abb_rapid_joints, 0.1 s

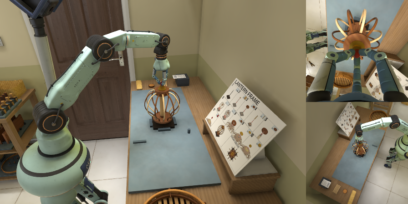R joints -32 38 58 -3 79 48, 523 327 321, -1 0 -100, 96 -27 -1, 11, tips 0 -14 145, 12 7 146, -12 7 145. Torso joints 307. Base. Camera 408 -765 851, 4 85 -52, 100 -8 -5
MoveAbsJ [-32.4,38.4,58.3,-2.6,78.8,48.3], vmax, fine, tool0;
g_MoveTo 11.1;
Set_thumb [0.0,-13.7,145.4];
Set_index [11.6,6.9,145.6];
Set_middle [-11.7,6.9,145.4];
Set_torso [307.1];
Set_base [0.0,0.0,0.0];

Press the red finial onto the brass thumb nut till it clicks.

MoveAbsJ [-32.3,38.6,58.9,-2.6,78.1,48.3], vmax, fine, tool0;
g_MoveTo 16.9;
Set_thumb [0.0,9.7,130.8];
Set_index [-16.6,-10.9,122.7];
Set_middle [17.2,-10.2,122.5];
